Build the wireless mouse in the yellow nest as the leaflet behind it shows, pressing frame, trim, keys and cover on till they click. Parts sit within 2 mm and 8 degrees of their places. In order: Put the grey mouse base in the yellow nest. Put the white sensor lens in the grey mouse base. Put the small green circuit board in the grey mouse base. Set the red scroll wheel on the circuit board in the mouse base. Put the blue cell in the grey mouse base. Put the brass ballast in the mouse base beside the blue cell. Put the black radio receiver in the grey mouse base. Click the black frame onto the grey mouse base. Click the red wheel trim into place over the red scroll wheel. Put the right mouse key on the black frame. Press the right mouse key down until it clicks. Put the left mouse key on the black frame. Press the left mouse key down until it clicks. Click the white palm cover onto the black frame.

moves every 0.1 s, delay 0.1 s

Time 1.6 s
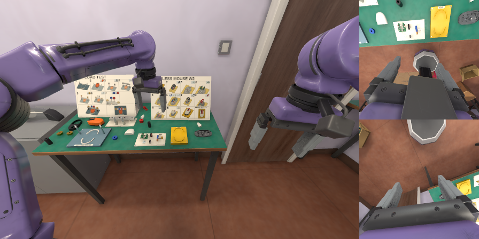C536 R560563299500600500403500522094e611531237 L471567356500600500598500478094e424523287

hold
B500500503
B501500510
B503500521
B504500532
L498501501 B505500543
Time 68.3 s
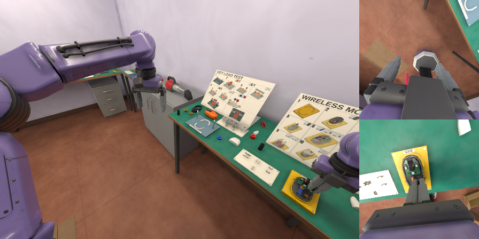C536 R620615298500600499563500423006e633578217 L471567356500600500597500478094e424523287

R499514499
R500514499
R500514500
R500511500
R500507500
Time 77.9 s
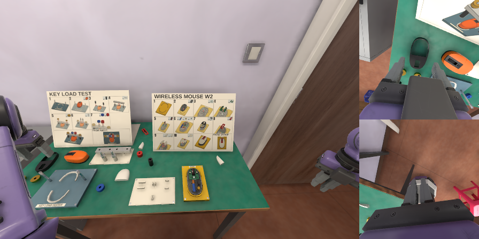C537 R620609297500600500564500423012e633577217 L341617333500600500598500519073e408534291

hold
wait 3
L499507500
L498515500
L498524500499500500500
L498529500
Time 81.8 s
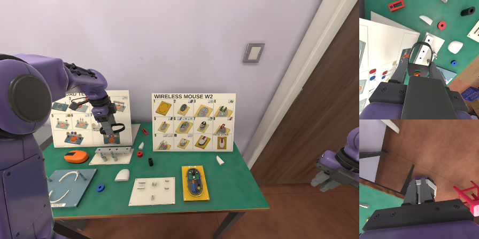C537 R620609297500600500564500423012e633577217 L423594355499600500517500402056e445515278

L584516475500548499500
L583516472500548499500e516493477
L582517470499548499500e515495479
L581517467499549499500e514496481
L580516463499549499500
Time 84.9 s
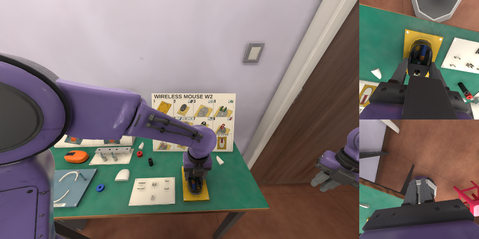C536 R620610297500600500564500423012e633577217 L515620311501600501400501495056e458515274

L500513500
L500512500
L499513500
hold
hold
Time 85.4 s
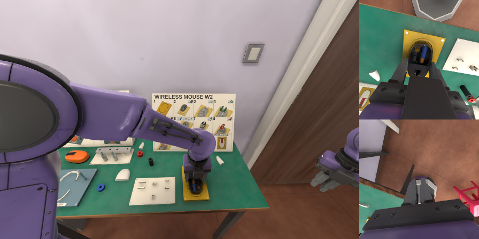C536 R620610298500600501564501423012e633577218 L515623312501600501400501495056e459516276

hold
hold
hold
hold
L499506500
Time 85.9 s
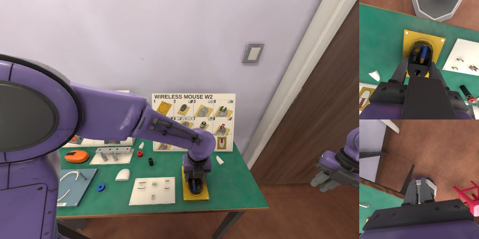C536 R620610298500600501564501423012e633577218 L515623312501600501400501495056e459516276

L499501500
hold
L499500500499500500514
hold
L500500500
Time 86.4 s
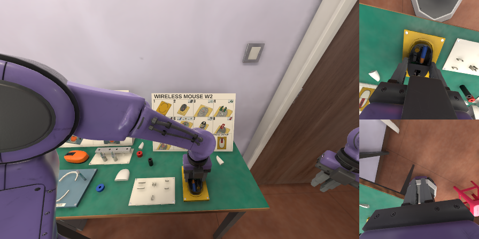C536 R620609297500600500564500423012e633577218 L515623311501600501400501495070e458516275

hold
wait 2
L500499500
L499493500
L499484500
L497472501500497500500
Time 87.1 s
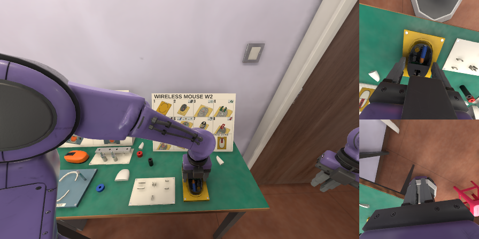C537 R620610297500600500564500423012e633577217 L515622311501600500400501495070e458516275

L494464502500492500500
L483469505500478500500e474492493
L473480507500463500500e467495500
L466491509500451500500e464499507
L464497510500445501500e464501507
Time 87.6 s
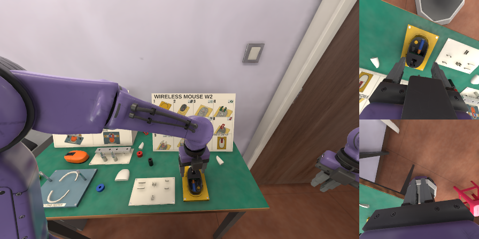C536 R620610298500600500564500423012e633577218 L510611312501600501403501476070e450513272

L464499510500443501500e466502507
L465499510500442501493e470502503
L465499510501442500500e470502502
L465500510501442500500e473502499
L465500509500442500500e476501497
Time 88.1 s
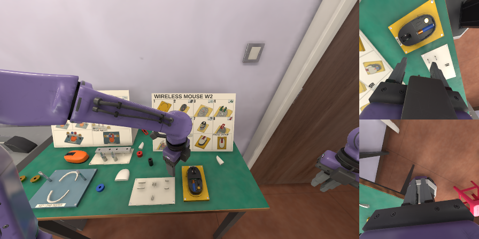C536 R620609297500600500564500423012e633577218 L496610316500600501450501414063e436513274

L465500509500442500500e486497489
L465500509500442500500e496493482
L465500509500442501500e500493480
L465499509500442501500e490498488
L465499510500442500500e475505498
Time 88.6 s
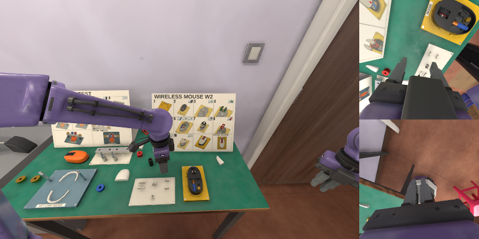C536 R620610297500600500564500423012e633577218 L481610320500600501529501404063e430512270

L464500510500442500500e463510504
L464500510500442500500e457515507
L465500510500442500500e453520508
L465500510500442500500e452523508
L464500514500442500500e456524507
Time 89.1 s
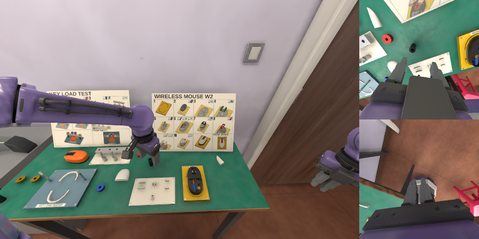C537 R620609297500600500564500423012e633577217 L467610324500600500590500456063e416516270

L463501520500445500500e463523506
L465503533500459500500e477520512
L470505545500476500500e491517521
L479506556e505515531
L488507562500496501500e515514538
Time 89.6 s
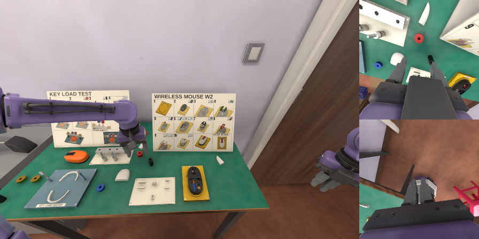C536 R620609298500600500564500423012e633577218 L453610335501600500598499522063e403525275

L494507565e522516542
L497507566e525518543
L499507563501501500500e528518540
L500507559e530518536
L500507554e529520533
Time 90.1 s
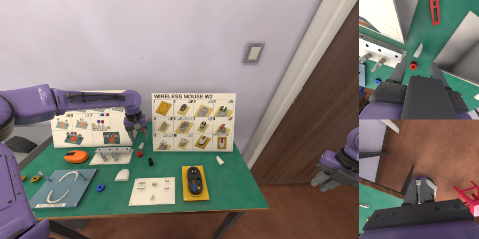C537 R620609297500600500564500423012e633577217 L449613360500600499597501526063e410532291

L501507550e526523531
L501507547
L501508544
L501506535
L502504525
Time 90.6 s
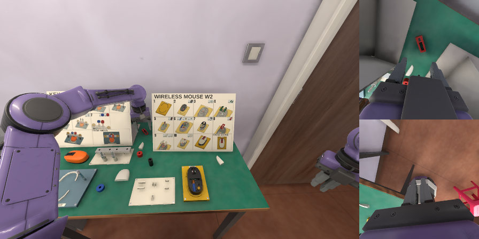C537 R620610297500600500564500423012e633577217 L448616381500600499597501526063e421542304

L502502515
L501501508
hold
hold
hold
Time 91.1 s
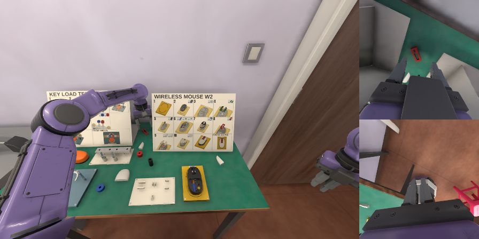C536 R620610297500600500564500423012e633577217 L448618388500600500597500525063e426547308

hold
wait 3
L500507501
L500515501
L499524501
L499529501
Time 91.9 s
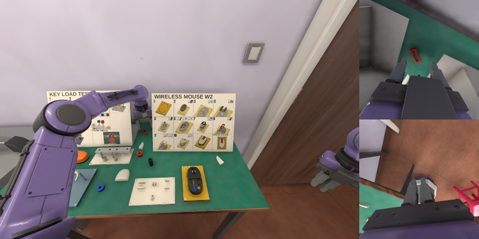C536 R620610298500600500564500423012e633577218 L448620388500600500597500525063e426547309

L499526501
L500520500
L500511500
hold
hold
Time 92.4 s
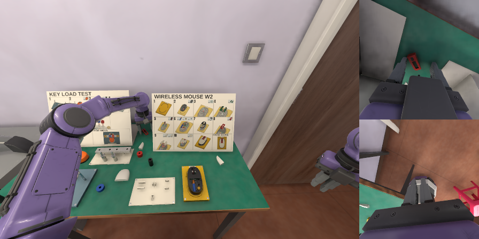C537 R620610297500600500564500423012e633577217 L448629388500600500597500525063e427551310

L500500500500500500460
L500500500500500500460
L500500500500500500460
L500500500500500500480
hold
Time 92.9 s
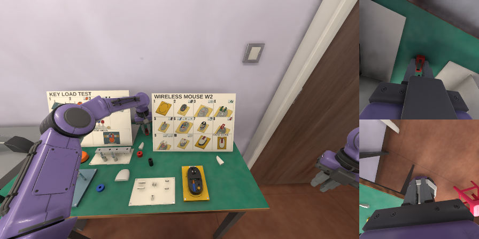C537 R620610297500600500564500423012e633577217 L448629388500600500597500525019e427551311

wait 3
L500494500
L500487499
L501477494
L501471486e489480487
L502471468e478469476
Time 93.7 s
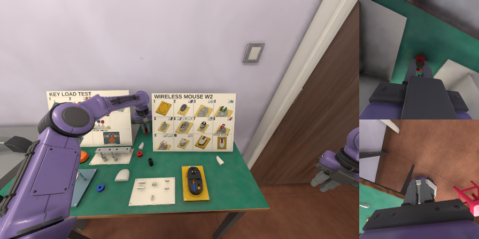C537 R620610297500600500564500423012e633577217 L448626388500600500597500525018e426549310

L502476450
L502481433
L502485423
L502487418e465465447
L504488417e468472446
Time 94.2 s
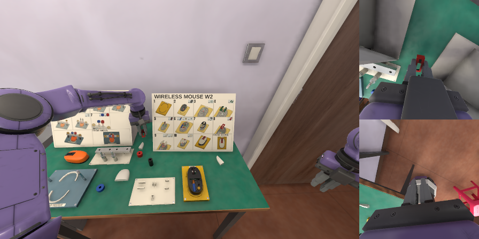C537 R620610297500600500564500423012e633577217 L449616368500600501597500525018e415534296

L510489419499505500500e473478450
L517490425499512500500e479484457
L523492441499527500500e483494474
L528495457498542500500e487504491
L531497472498553500500e490511506
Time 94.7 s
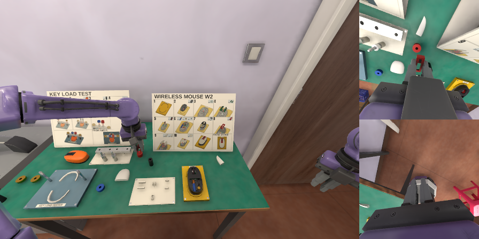C536 R620609298500600500564500423012e633577218 L454611337500600501599500513018e404525277

L532499481499558500500e495513515
L534499486499559500500e499514520
L535499489500559500500e503513522
L535499491500558499500e507513524
L535499491500558499500e509512524
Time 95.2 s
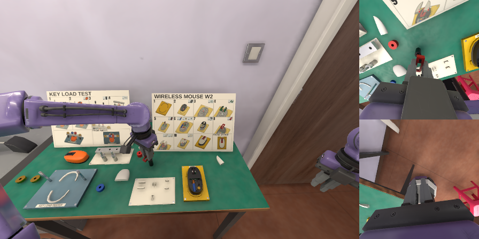C536 R620609297500600500564500423012e633577218 L467610328500600500579500439018e403530282

L535499492500559499500e511512524
L535500491500559499500e514512524
L536500491500559499500e516512523
L536500491500559500500e518512523
L536499491500559500500e519513523
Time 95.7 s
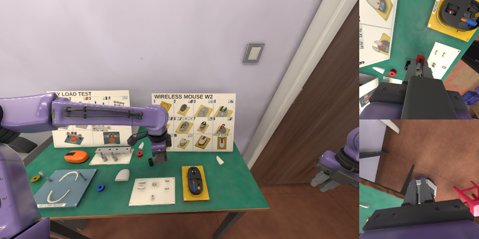C536 R620610297500600500564500423012e633577217 L482610325500600500508500400018e408534292

L535499491500559500500
L535499491499559499500
L535500491499559499500
L535500491499559499500e524516521
L536500490500558499500e525517521
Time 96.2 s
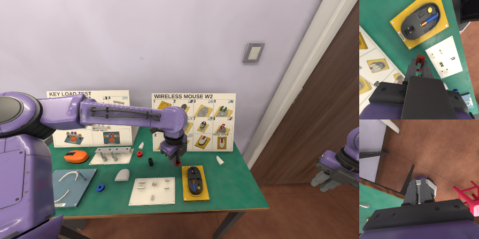C536 R620609297500600500564500423012e633577218 L496610321500600500431499428018e417539301

L539500490500553499500e530516519
L541501489500545499500e533514517
L534505491500530499500
L523509494500516499500
L511510497
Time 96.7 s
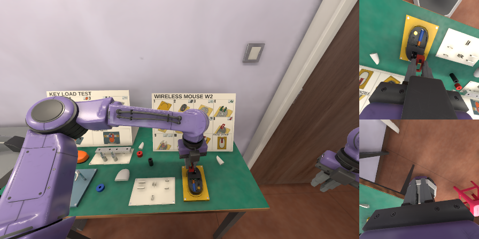C537 R620609297500600500564500423012e633577217 L511610317500600499401500490018e429545308

L504508499
hold
hold
hold
hold
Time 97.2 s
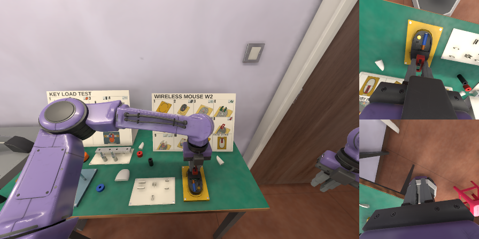C536 R620610297500600500564500423012e633577217 L514613317501600499400501495018e431547309

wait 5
L500505500500501500500
L500511500
L500515499
L500515500500501500500
L500515500
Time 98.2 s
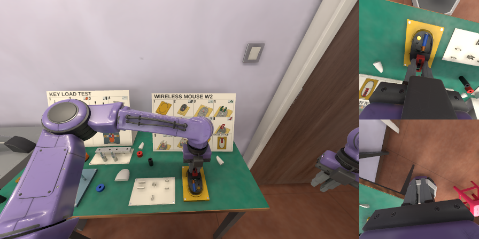C537 R620610297500600500564500423012e633577217 L514616316500600499400500496018e432548310

L500514500
L500514500
L500512500
L500512500
hold
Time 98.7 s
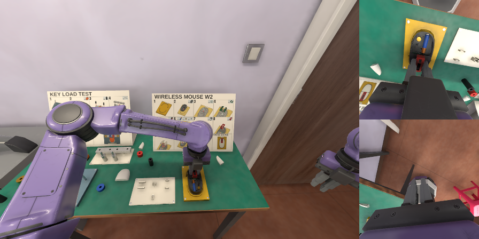C536 R620609298500600501564500423012e633577218 L515620317501600500400501496018e432550312

hold
L500511500
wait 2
L500506500
L500501500
L500500500
L500500500499500500511
hold
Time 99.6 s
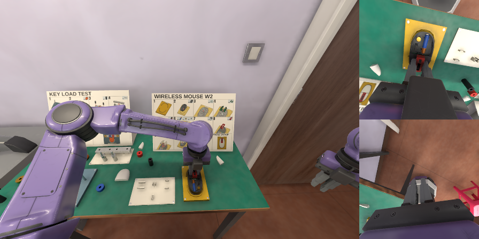C536 R620609297500600500564500423012e633577218 L515620317500600500400500496018e432549311

hold
hold
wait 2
L500498500
L500492500
L499484500e497495497
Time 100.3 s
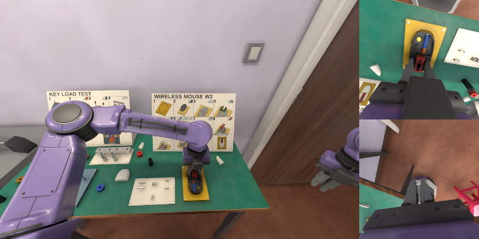C537 R620609297500600500564500423012e633577217 L515620316501600499400501496029e432549311

L496474502501498500500e493491495
L489469504500494500536
L474474512500481500500
L459485519500467500500
L446493524500453500500e456490481
